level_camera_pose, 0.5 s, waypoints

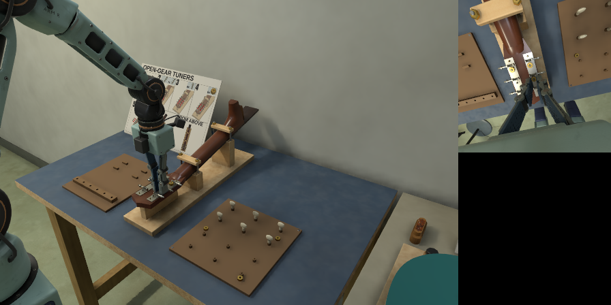R -202 570 823, 0 100 1, 80 0 -59, 11. Base. Camera 672, -1 50 87, 100 2 0
R449643456500600501580500441011 B500500500

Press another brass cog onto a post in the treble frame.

R449643456500600501581500441026
